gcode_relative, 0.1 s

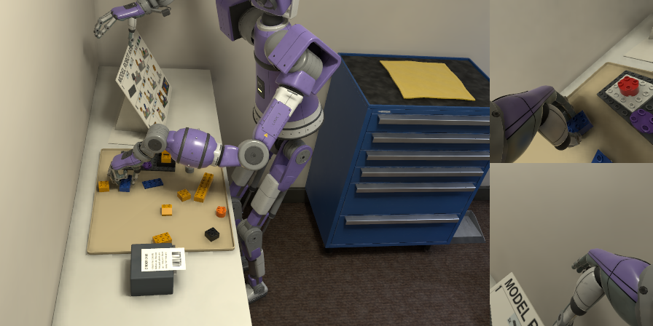R 476 -274 1206, 39 0 -92, 92 0 39, 96, tips 15 -12 123, 21 106 124, 4 106 125, -13 107 122. L 563 84 889, 0 0 -100, -87 50 0, 27, tips 15 -26 124, 24 -68 125, 6 -67 125, -10 -40 59. Base. Camera 905 1318 1990, -42 -66 -62, -88 46 11

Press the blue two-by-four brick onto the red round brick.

T2 G91 G1 X-5.5 Y-9.4 Z7.2 A0.0 B0.0 C0.0 S12.0
T2 M100 (ring) 0.0 -1.0 -1.5
